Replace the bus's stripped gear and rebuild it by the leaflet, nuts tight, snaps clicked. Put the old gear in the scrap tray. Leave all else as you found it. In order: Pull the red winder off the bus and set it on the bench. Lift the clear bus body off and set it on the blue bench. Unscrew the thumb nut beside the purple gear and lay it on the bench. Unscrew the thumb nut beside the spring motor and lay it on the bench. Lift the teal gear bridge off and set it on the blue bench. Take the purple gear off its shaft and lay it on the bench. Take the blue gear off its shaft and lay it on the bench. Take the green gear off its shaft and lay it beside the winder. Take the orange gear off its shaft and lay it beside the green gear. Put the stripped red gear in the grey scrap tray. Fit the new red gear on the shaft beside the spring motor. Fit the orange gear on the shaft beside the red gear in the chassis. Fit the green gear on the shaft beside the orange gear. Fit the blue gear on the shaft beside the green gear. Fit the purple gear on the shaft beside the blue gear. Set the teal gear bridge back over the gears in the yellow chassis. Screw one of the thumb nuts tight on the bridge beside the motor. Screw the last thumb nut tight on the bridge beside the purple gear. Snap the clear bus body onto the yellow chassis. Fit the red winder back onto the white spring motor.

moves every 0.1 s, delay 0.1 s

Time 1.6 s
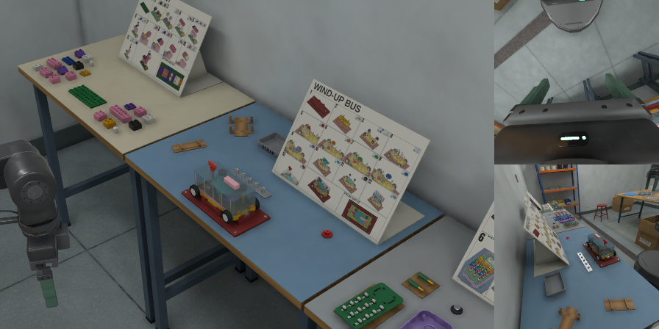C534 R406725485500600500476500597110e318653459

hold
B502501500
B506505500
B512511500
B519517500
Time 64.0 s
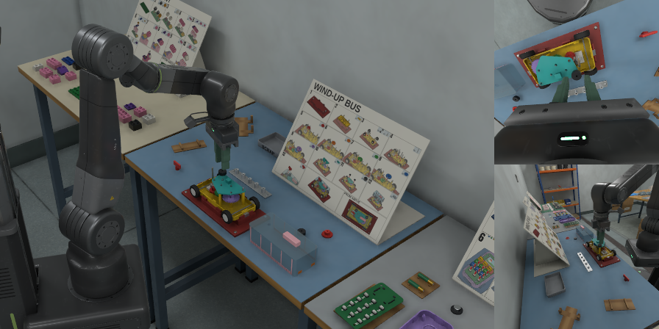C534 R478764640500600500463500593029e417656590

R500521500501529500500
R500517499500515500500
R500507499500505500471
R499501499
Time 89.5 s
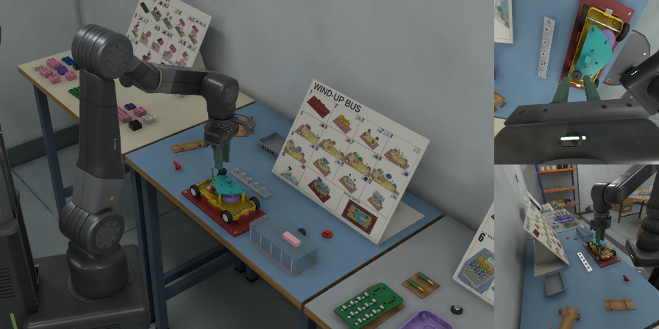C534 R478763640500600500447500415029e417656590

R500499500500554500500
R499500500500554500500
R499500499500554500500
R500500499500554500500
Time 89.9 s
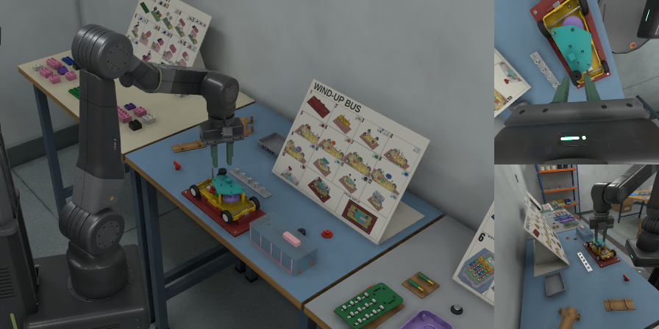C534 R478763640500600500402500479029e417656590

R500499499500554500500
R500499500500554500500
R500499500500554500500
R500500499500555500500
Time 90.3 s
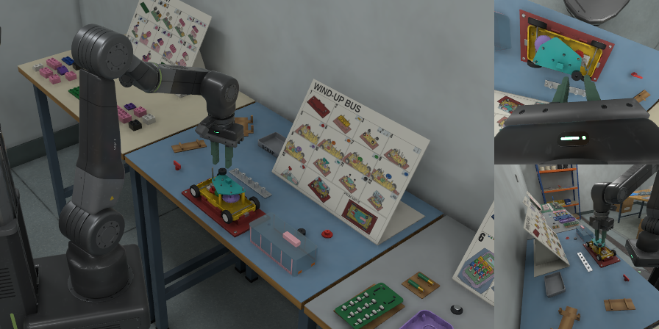C534 R478763640500600500417500555029e417656590

R499500499500555500500
R499502499500552500500
R500511500500541500500
R500519499500529500500
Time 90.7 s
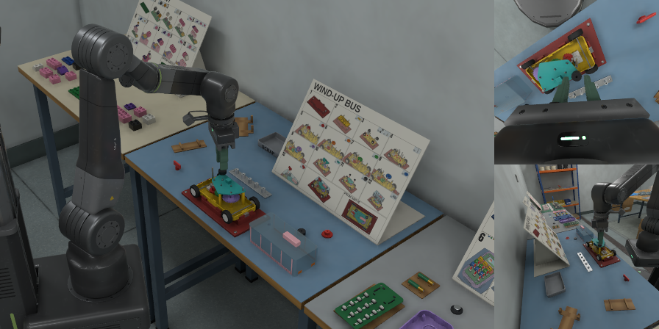C534 R478764640500600500479500598029e417656590

R499515499500515500500
R499506499500505500471
R500501500
hold
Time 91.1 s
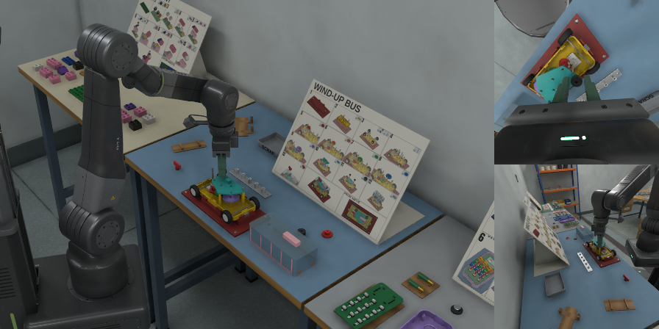C534 R478769640500600500499500600029e420656593

hold
hold
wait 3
R500500499501480500500
R500500499501460500500
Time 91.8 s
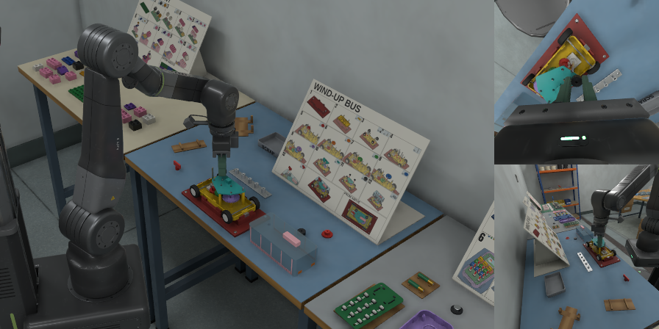C534 R478769640500600500495500600021e420657593

R500500499500449500500
R500500499500445500500
R500499499501443500500
R500499499500442500500
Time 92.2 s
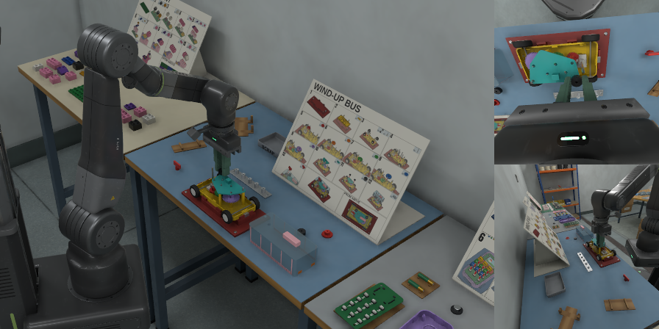C534 R478769640500600500428500569021e420656593

R500499500500442500500
R500499500500442500500
R500499500500442500500
R500499500500442500500
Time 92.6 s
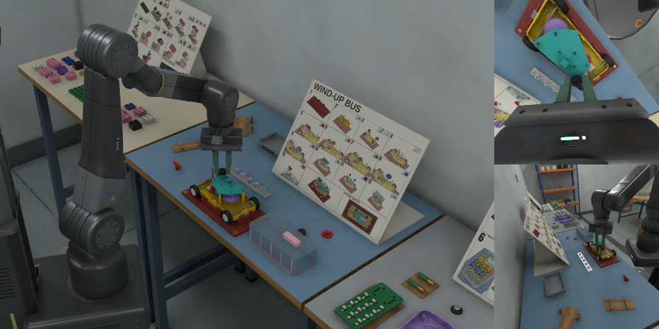C534 R478769640500600500400500491021e420656593

R500499500500443500500
R500499500500443500500
R500499500500442500500
R499500499500442500500
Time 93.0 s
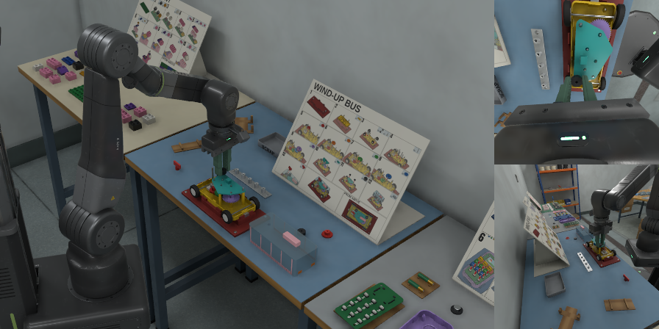C534 R479769640500600500441500419021e420656593

R499500499501442500500
R499499499501443500500
R500497499500447500500
R500496499500454500500
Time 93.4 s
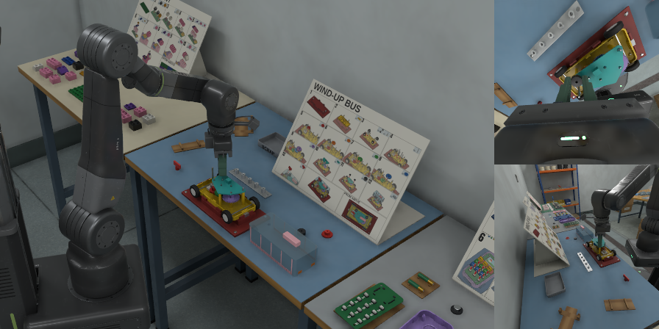C534 R478769640500600500521500402021e420656593

R500497500500471500500
hold
hold
hold
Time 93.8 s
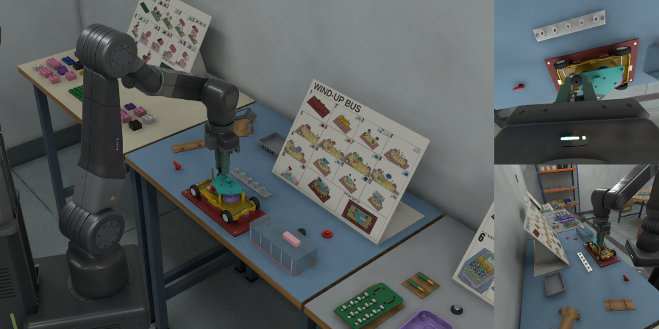C534 R478768640500600500553500415021e419656593

R499491499
R499481500
R499472503500502500500
R500471509500505500500
R500479521500511500500
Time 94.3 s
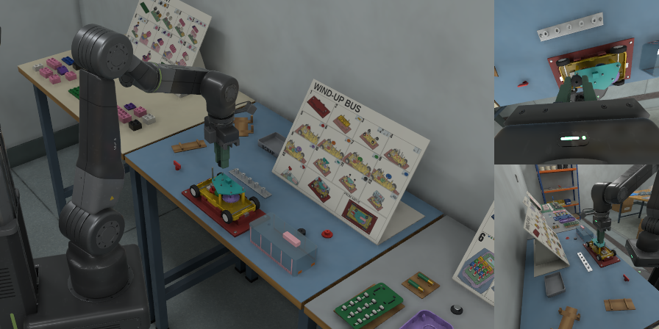C534 R478761640500600500552500415021e417655590

R500490534500517501500
R500497547500523501500
R500500555500528500500
R499503556500529500500
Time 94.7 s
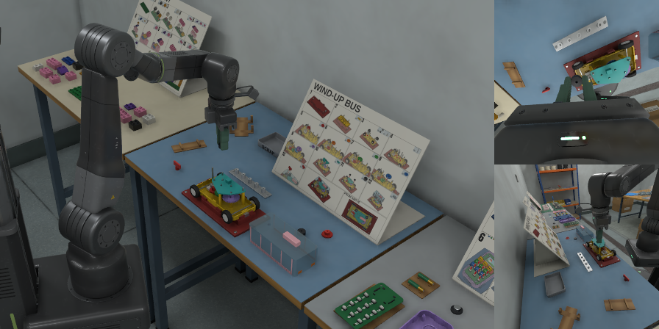C534 R478756651500600500535500406021e419657596

R499507553501527500500
R500520543501522500500
R500534531501516500500
R500547516501509500500
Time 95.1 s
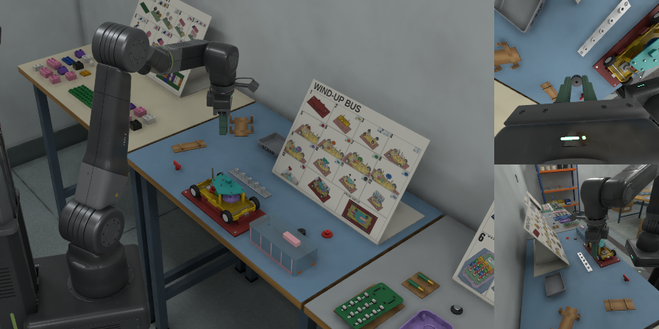C534 R478760677500600500492500400021e424663612

R499552505
R499548499
R500540499
R500527499
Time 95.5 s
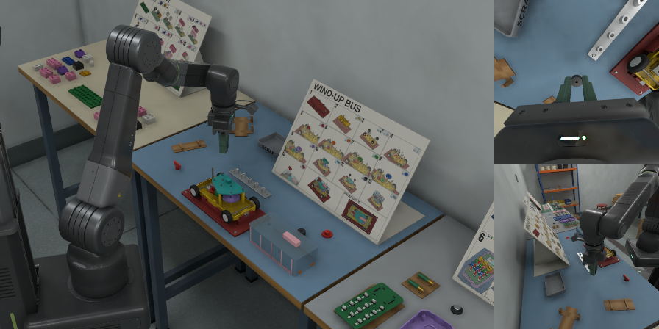C534 R478781681499600500484500401021e429669622

R499515499
R499506498
R500502498500500500510
R500500499500500500508
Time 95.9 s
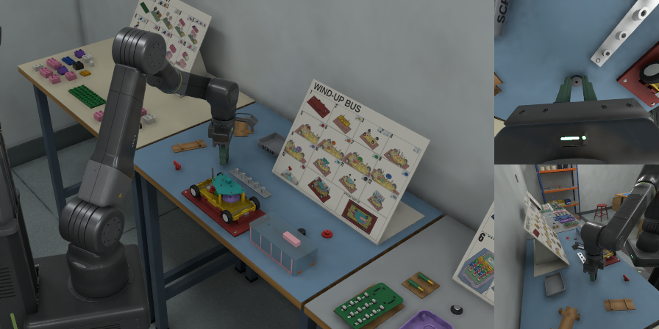C534 R478789681499600500484500401021e431672626

hold
hold
hold
hold
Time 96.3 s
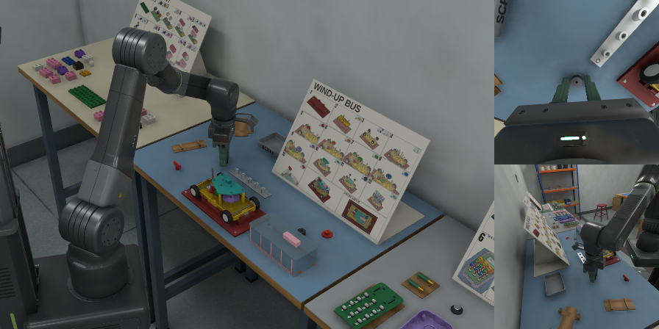C534 R478789681499600500484500401031e431672626

hold
hold
hold
hold
R500489499
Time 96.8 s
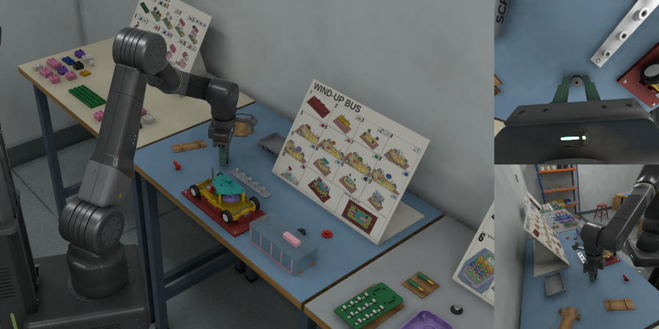C534 R478789681499600500484500401029e431672626

R500477499500500499500
R499461498500501499500
R499451496500502500493
R501449486500505500500
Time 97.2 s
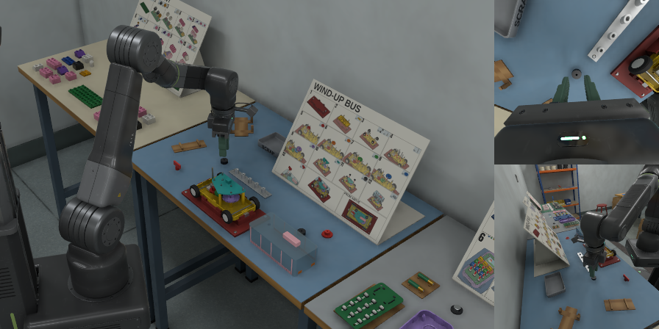C534 R478777681500600500484500401029e429669622

R502457473500510500500
R503472458500517500500
R504487447500521500500
R505496441499524501500
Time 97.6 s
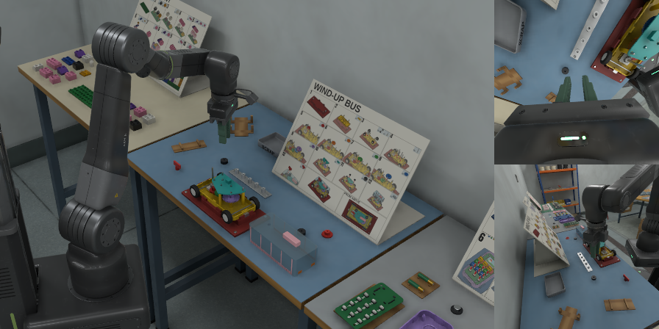C534 R479762668500600501466501406022e424662608

R505499439499525501500
R505500441500524500500
R504500445500522500500
R503501456499517500500
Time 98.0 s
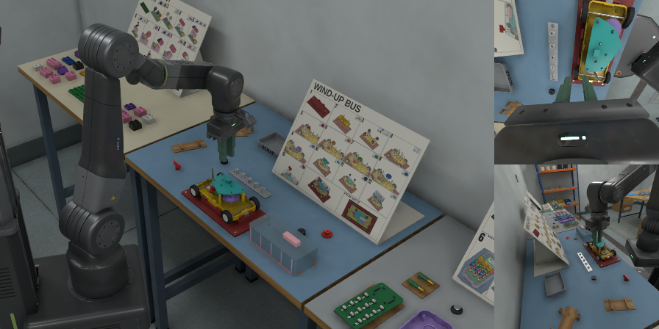C534 R482762643500600501435501424022e420657594

R502504469499512500500
R501512481499508500500
R501518489
R501518496499502500500
